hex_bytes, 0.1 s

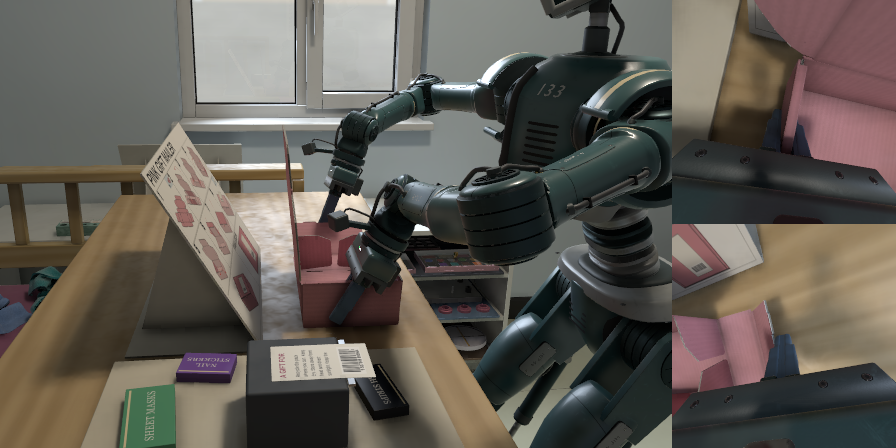R -19 405 1260, -34 92 -19, -11 17 98, 0. L 10 434 896, -50 87 -6, -11 0 99, 9. Base. Camera 458, 1 31 95, 100 -2 0

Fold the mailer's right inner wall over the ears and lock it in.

8297827A385F82C827FFF800800800800800800F08800800800
